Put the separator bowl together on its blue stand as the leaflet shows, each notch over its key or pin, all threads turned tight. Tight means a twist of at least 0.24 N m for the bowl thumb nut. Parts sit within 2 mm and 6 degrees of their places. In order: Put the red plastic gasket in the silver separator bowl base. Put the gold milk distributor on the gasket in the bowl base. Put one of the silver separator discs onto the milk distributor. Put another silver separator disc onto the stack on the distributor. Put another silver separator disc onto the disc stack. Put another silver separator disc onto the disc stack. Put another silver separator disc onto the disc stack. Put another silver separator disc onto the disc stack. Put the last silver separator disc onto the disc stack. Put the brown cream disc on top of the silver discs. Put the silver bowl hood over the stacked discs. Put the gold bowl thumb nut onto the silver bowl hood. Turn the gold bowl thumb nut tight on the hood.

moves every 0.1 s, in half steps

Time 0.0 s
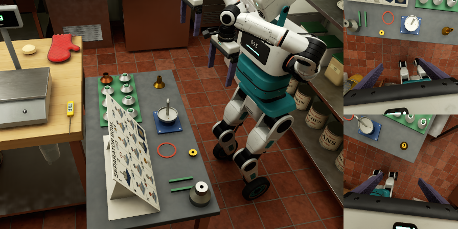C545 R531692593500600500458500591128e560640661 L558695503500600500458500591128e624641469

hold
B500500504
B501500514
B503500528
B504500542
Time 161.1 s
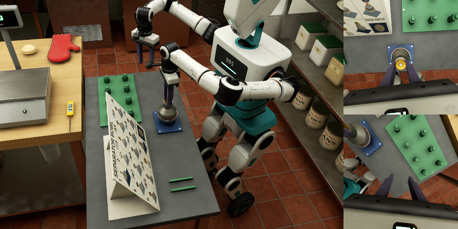C545 R478727565500600500415500553054e502677634 L506736507500600500471500596034e557673452

L500500500500516500500
L500500500500534500500
L500500500500546500500
L500500500500546500500
L500500500500534500500
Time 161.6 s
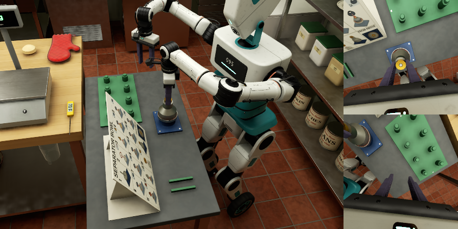C545 R478727565500600500415500553054e502677634 L506736507500600500500500600035e556674452

L502500501500522500500
hold
hold
L500500500500504500521
hold
hold
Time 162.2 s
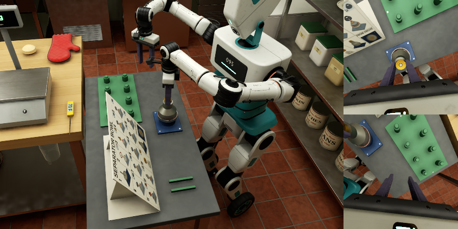C545 R478727565500600500415500553054e502677634 L506736507500600500506500600039e556675452

hold
hold
hold
L500498500500500500500
L501488498500492500500
L503476497500482500500
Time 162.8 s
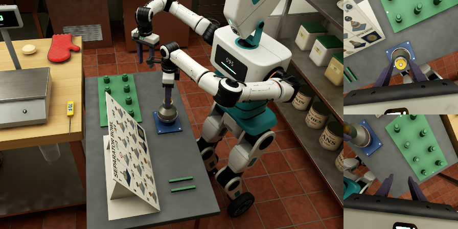C545 R478727564500600500415500553054e502677634 L506735507500600500504500600056e557674452

L513468483500472500500
L526464464500464500500
L542472445500462500500
L552484431500462500500
L556496424501462498500e559490427
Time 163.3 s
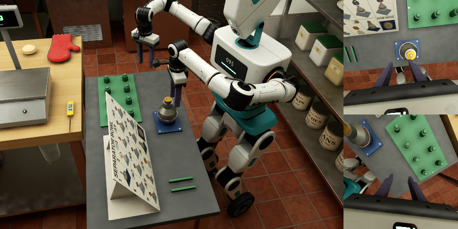C545 R478727565500600500415500553054e502677634 L515727495499600500472500596056e565670440

L556502424501464498500
L556502424501464498500
L557502426501464498500
L554504432499468498500
L546502438499472498500
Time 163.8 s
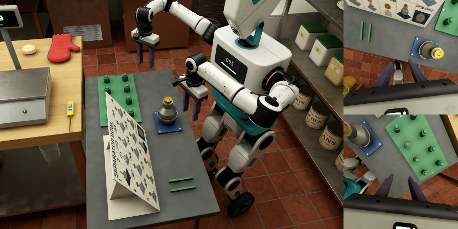C545 R478727564500600500415500553054e502677634 L530728475500600500442499581056e584670422

L536500452501480498500
L526498464501488498500
L517498476
L510498486e516494494
L505500495498500499500
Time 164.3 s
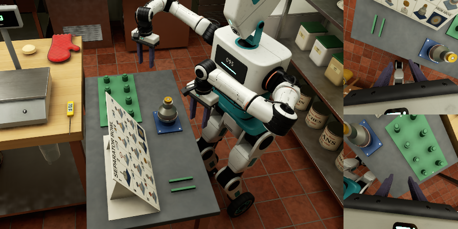C545 R478727564500600500415500553054e502677634 L537727466500600501433500575056e593671417

L502500499
hold
hold
hold
hold
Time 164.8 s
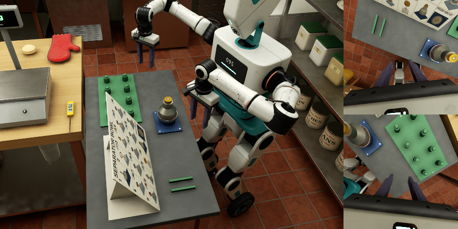C545 R478727564500600500415500553054e502677634 L537727466500600500433500574056e593670417

hold
hold
hold
hold
hold
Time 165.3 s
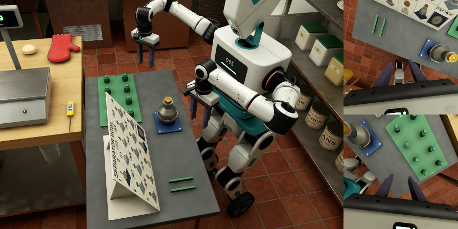C545 R478727564500600500415500553054e502677634 L537727466500600500433500574056e593670417

done
